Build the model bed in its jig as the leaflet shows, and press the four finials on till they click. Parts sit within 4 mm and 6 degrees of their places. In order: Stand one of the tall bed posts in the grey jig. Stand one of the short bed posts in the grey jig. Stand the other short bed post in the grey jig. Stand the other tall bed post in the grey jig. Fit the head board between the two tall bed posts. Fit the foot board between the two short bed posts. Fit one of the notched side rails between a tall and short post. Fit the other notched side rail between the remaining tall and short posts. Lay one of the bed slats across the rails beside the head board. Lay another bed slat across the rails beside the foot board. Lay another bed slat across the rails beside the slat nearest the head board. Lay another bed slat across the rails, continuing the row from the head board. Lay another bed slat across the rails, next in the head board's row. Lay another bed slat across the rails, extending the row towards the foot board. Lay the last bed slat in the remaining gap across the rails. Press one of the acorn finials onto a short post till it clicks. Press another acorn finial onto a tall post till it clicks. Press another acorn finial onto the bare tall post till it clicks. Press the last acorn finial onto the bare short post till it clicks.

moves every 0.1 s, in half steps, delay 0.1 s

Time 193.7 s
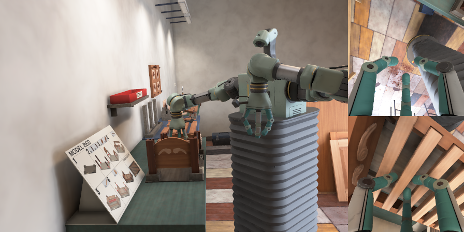C510 R500601611501600505488505401033t500471647i518513645m482513645e511554677 L573562490495600504429494570038t500528647i523487647m477487646e630522447

R504442509t500497500i506502501m494502501
R515426535t500497500m495502501
R529426568
R542436604497500499500
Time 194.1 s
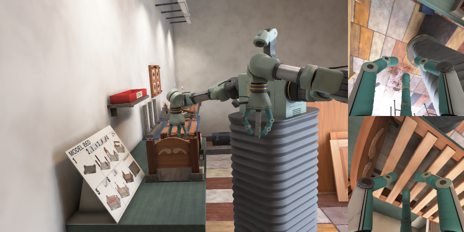C510 R500594613500600505488505401043t500470647i525515646m475515646e511550678 L573562489495600504429494570038t500528647i523487647m477487646e630522447

R549446625
R554452636i501500500m499500500e636336622
R557456637e658330603
R557468639498500501500e675354579
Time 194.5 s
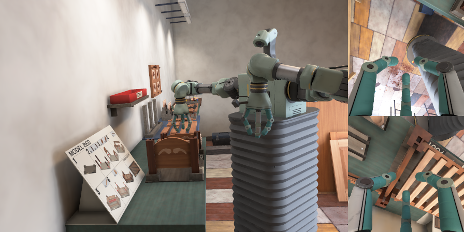C510 R508584633500600504488504401045t500469647i526516646m474515647e528529698 L573562490495600504429494570038t500528647i523487647m477487646e630522447

R557482639
R556502640497500499500
R556520640497500499500
R552538637
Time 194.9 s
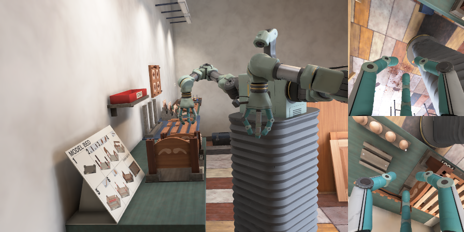C510 R517581657500600503489503401046t500469647i527516646m473516647e559506710 L573562490495600504429494570038t500528647i523487647m477487646e630522447

R552552633498500501500
R552562628
R551566626e583512506
R547562617500500500500
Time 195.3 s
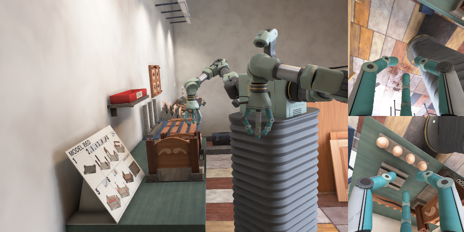C510 R526589681500600501489501401046t500469647i527516646m473516647e582501712 L573562490495600504429494570038t500528647i523487647m477487646e630522447

R542556604
R532552578
R523546551
R512530525
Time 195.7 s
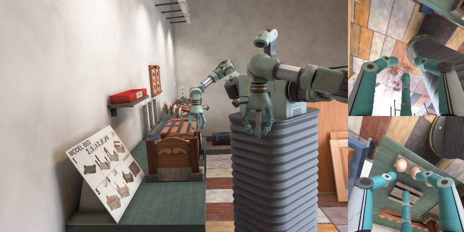C510 R534600700500600500488500401046t500469647i527516646m473515647e592505713 L573562490495600504429494570038t500528647i523487647m477487646e630522447

hold
hold
R502498499
hold
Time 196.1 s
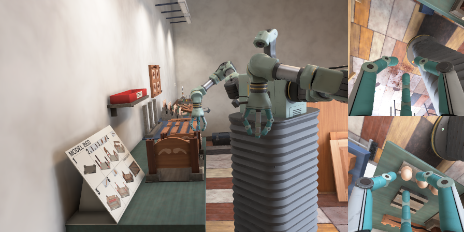C510 R535604703500600500489500401046t500469647i527516646m473515647e593507713 L573562490495600504429494570038t500528647i523487647m477487646e630522447

hold
hold
R502514499498500501500
R501532497
R501544497
